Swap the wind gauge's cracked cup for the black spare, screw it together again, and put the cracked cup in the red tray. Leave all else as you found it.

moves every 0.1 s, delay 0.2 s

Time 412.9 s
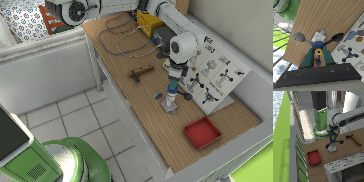C551 R539667398500600500556500583033e504598473

R500500500500557500500
R500500500500557500500e504489498
R500500500500557500500
R500500500500554500500e503489499
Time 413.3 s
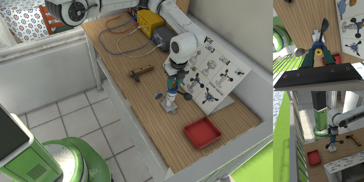C551 R539667398500600500597500525033e505595472

R500500500500548500500
R500500500500535500467
R500500500500517500500
hold
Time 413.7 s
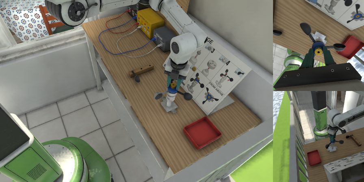C551 R539668398500600500586500450033e507591472

hold
hold
hold
R499499500
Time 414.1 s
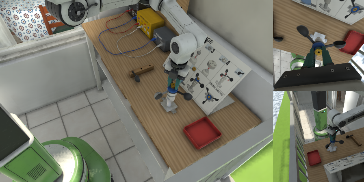C551 R539668398500600500584500446024e507591472

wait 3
R499498500500483500500
R499498500500466500500e499502501
R499497500500453500500
R499497500500446500500
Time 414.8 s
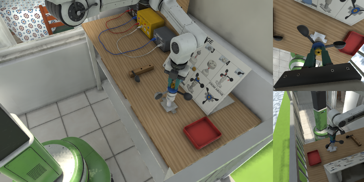C551 R539668398500600500589500453023e507591472

R499496500500442500500e497507502
R499495500500442500500e497506502
R499495500500442500500e497508501
R499495500500442500500e497509501
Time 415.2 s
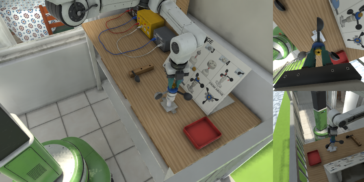C551 R539668398500600500597500525023e506594472

R499495500500442500500e497508501
R499495500500442500500e497510500
R499495500500442500500e496512500
R499495500500442500500e496512500
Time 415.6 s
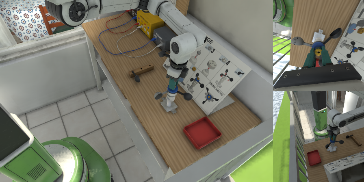C551 R539668398500600500538500593023e504600472

R499495500500442500500e496512500
R499495500500442500500e496513499
R499495500500441500500e495514499
R499495500500441500500e495514499
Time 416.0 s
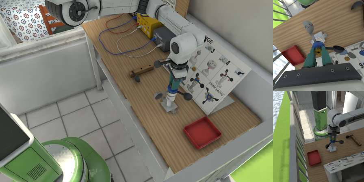C551 R539668398500600500467500594023e503604472

R499495500500442500500e495515498
R500497500500443500500e495516497
R500500500500449500500
R500500500500457500500
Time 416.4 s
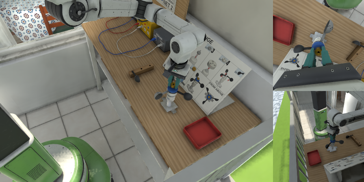C551 R539667398500600500408500538023e501610471

R500499500500474500500e497507499
hold
hold
R499500500
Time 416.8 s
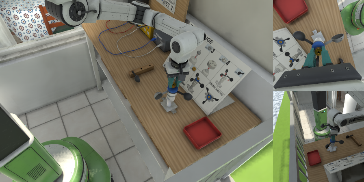C551 R539667398500600500402500479023e499616470

hold
hold
R500493500
R499486501
R495484508500501500500
